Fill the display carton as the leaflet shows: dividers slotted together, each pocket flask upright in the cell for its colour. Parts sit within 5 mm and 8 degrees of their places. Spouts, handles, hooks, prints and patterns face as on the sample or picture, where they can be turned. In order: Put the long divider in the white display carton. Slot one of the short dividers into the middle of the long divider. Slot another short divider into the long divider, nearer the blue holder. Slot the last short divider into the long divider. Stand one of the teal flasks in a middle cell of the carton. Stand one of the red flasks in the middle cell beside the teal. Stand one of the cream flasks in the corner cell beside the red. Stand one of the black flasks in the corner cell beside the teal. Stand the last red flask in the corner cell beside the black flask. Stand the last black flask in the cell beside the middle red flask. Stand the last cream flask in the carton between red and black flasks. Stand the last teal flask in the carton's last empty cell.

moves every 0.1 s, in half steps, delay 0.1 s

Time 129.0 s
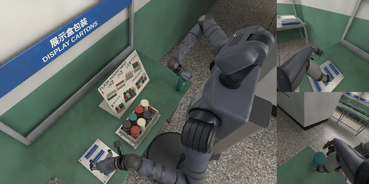C557 R595758447509595530596500471045t515506625i515588626m506544574r490540566l479539559e611670481 L461742303464577553582500557086t515503624i524403626m507403625r490460566l478461560e574732271

R500530500t500503500i500497500
R500536500t500511500i500489500
R497532500t500511500
R500518500t500503500i500497500
Rt501516498i502484498m500500498r500500498l500500499
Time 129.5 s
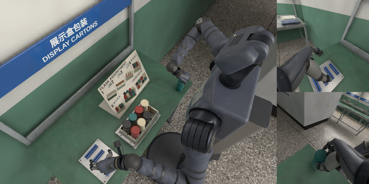C557 R595766447509595530596500471034t515513625i515581626m506544574r490540566l479539559e608673480 L461742303464577553582500557086t515503624i524403626m507403625r490460566l478461560e574732271

Rt503533492i504467492m500500497r500500497l500500497
Rt504543486i505458485m500500497
R500500500t503539488i504461487m500500497r500500497l501501497
R499498498m500500497r500500497
R499486498t504533491i503466490m500500497l501501498
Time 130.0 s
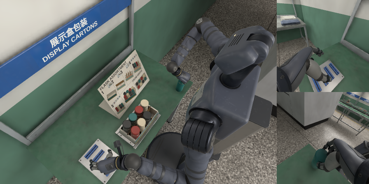C557 R595766447509595530596500471031t515516625i513579625m506544570r490540562l479540556e608673480 L462742303463577553582500557086t515503624i524403626m507403625r490460566l478461560e574732271

R495470497t502526494i505473494m500500497r500500497l500500498
R480454485500496500500t501519497i504481497m500500497l500500498
R463446468500492500500t500514498i502485498m500500497r500501497l500500498
R443452450500488500500t500511499i501489499m500500497r500501497l500501498
R430460440500486500500t500509499i500491499m500501498
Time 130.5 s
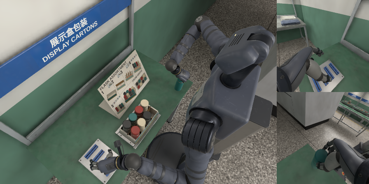C557 R589756442508595530597500475032t515514625i515579626m506544565r490541558l479541553e606671481 L462742303463577553582500557086t515503624i524403626m507403625r490460566l478461560e574732271

R424468435500486500500t501512499i501489499r500501499e395500470
R425474434500486500500t501518497i502484497r500502499e394500461
R427478433500484500500t501523496i502478496e400508454
R430478430500484500500t501524495e408514447
R431480427500484500500i502477495e409506442
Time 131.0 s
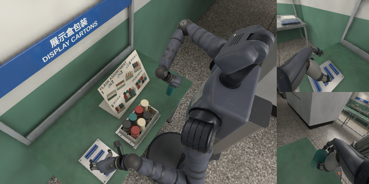C557 R569748424504595531599500489032t515514625i515579625m506545563r490543556l478541551e579672472 L461742303463577553582500557086t515503624i524403626m507403625r490460566l478461560e574732271

R432482426500484500500i503478496m500500499
R434482425500484500500t502522496i503479496e413490428
R434482422498484501500e416476421
R436484421498484501500t502521496i502480496
R440488420500484500500
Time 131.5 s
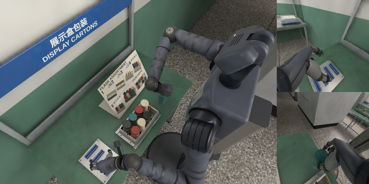C557 R550743404499595531600500504032t515515625i515579625m506545562r490543556l478541551e555670453 L461742303463577553582500557086t515503624i524403626m507403625r490460566l478461560e574732271

R445492424501488502500l500500499
R450496430500490503500i501479496e462518426
R462498446498492501500e481536446
R476500466e494540467
R489504486e502530486
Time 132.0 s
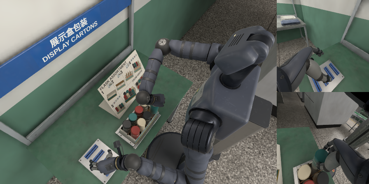C557 R537742386496595531599500513032t515515625i514579625m506545562r490543556l478541551e543674434 L461742302464577553582500557086t515503624i524403626m507403625r490460566l478461560e574732271

R498508497e505522496
Rt500521496i503480497e505512503
hold
Rt500520497i503481497
hold
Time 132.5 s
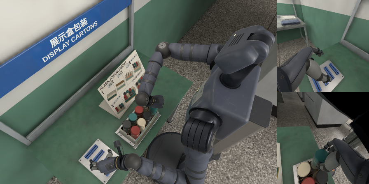C557 R537743385496595530599500513032t515515624i515579625m506545562r490543556l478541551e544680432 L461742303464577553582500557086t515503624i524403626m507403625r490460566l478461560e574732271

R500502500i502479496
R496510501t502521496e502512496
R490520500e505524493
R493530501e509536493
R497540500e517548492
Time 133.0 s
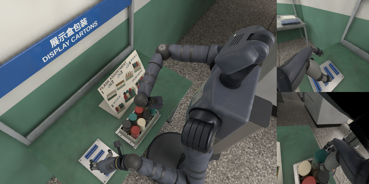C557 R535746385496595531599500513032t515515624i514579625m506545562r490543556l478541551e545682431 L462742303464577553582500557086t515503624i524403626m507403625r490460566l478461560e574732271

R500552500e520554490
R500558500e520554487
R502556499e522552486
R502548499e516538488
R502536499
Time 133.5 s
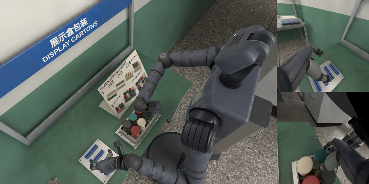C557 R535760385496595531599500513032t515515624i514579625m506545562r490543556l478541551e550696428 L461742303464577553582500557086t515503624i524403626m507403625r490460566l478461560e574732271

R500522500
R500510500
hold
hold
hold
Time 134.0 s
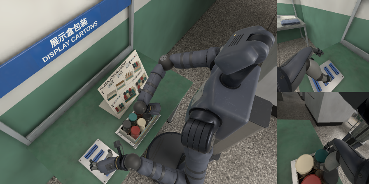C557 R535765385496595531599500513032t515515624i514579625m506545562r490543556l478541551e551699427 L461742303463577553582500557086t515503624i524403626m507403625r490460566l478461560e574732271

R501500502499500498500t500516498i502485498
R500498500t500505500i501495500
Rt500499500i500501500
Rt500498500i500502500
Rt500497500i499503500
R501496502t500496500i500504500
R501484502t500495500i500505500m500499505r500499502l500499503
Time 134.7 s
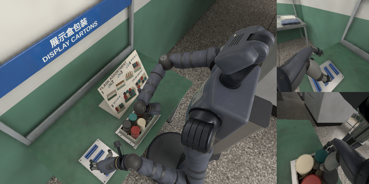C557 R535765385496595530599500513036t515512625i514582625m506545562r490543556l478541551e551699427 L461742303464577553582500557086t515503624i524403626m507403625r490460566l478461560e574732271

R500470500m500499506r500498506
R500452500t500490500i500510500m500501507r500499504l501498506
R507440502t500489500i500511500m500500506l501499503
R528440506i501508500m500500505r500500502e494464528
R550446509l500500502e491448537
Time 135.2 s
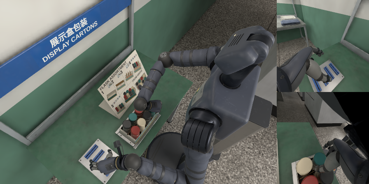C557 R536755385496595530599500514054t515500625i514594626m506544570r490541561l478539556e550695430 L461742303464577553582500557086t515503624i524403626m507403625r490460566l478461560e574732271

R575456515m500500502r500500502e492436545
R591464515500500500500r500500502e492430542
R592466517r500500502l500500502e498438537
R584464516r500500502e507464532
R563472512l501500501
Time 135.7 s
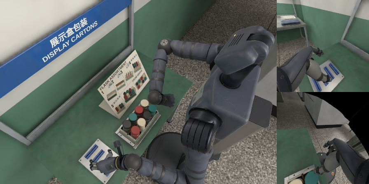C557 R555743388495595530599501514059t515497625i515596626m506544574r490541564l478539558e548679440 L461742303463577553582500557086t515503624i524403626m507403625r490460566l478461560e574732271

R539482508r500499501l501500501
R518490504
Rr500499501
hold
hold
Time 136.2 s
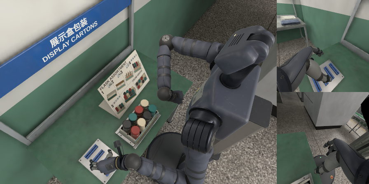C557 R565738390496595530599500514059t515497625i515596626m506544574r490540566l479539560e550677444 L461742303464577553582500557086t515503624i524403626m507403625r490460566l478461560e574732271

hold
hold
hold
hold
hold
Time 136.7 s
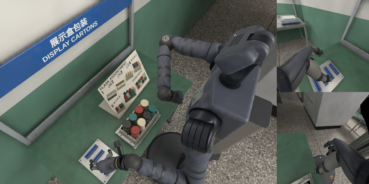C557 R565738390496595530599500514059t515497625i515596626m506544574r490540566l479539560e550677444 L462742303463577553582500557086t515503624i524403626m507403625r490460566l478461560e574732271

hold
hold
hold
hold
hold
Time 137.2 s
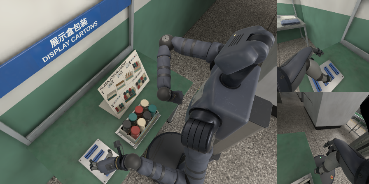C557 R565738390496595530599500514059t515497625i515596626m506544574r490540566l479539560e550677444 L461742303464577553582500557086t515503624i524403626m507403625r490460566l478461560e574732271

done
